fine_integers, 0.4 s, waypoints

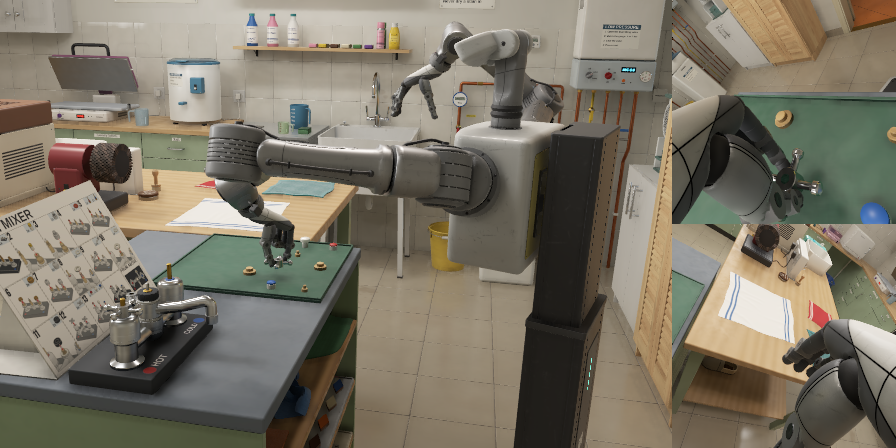R 446 -402 1237, 0 0 -100, 100 0 0, 104, tips 9 -10 133, 25 112 135, 7 113 135, -11 113 131. L 561 114 914, 0 -1 -100, 35 94 -1, 9, tips 16 -32 134, 17 -67 135, 7 -48 70, -11 -45 62. Base. Camera -352 1361 1464, 49 -82 -28, -86 -52 2
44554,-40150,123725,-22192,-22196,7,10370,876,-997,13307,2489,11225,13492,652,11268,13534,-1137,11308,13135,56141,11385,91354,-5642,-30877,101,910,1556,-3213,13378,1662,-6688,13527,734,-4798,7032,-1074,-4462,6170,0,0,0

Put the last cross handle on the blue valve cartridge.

44547,-40150,123738,-22202,-22207,5,10370,877,-993,13308,2491,11221,13493,654,11266,13535,-1140,11305,13136,56189,11573,92572,-5502,-30883,96,0,1652,-4413,13021,1784,-5583,13217,734,-4898,6732,-1074,-4688,6023,1,7,3
